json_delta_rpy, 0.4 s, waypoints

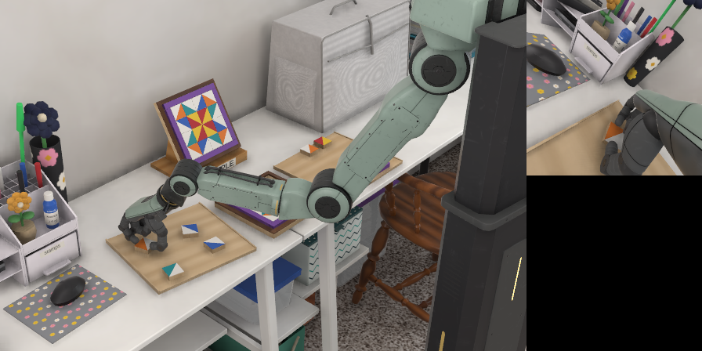R 616 397 18, 0 0 -100, 92 39 0, 20, tips 22 29 128, 23 82 130, 8 53 87, -13 49 78. Base. Camera -896 1241 1283, 66 -54 -53, -63 -78 1

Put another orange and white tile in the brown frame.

{"arm": {"position": {"x": -3.2, "y": -11.9, "z": 36.9}, "grip": 0.04, "thumb": {"thumb_x": 0.8, "thumb_y": 4.0, "thumb_z": -0.9}, "index": {"index_x": 1.1, "index_y": -4.8, "index_z": -1.1}, "middle": {"middle_x": 0.0, "middle_y": 0.1, "middle_z": -6.4}, "ring": {"ring_x": 0.0, "ring_y": -0.4, "ring_z": -4.4}}, "base": {"forward": -0.2, "left": 0.0, "turn_left": 0.0}}
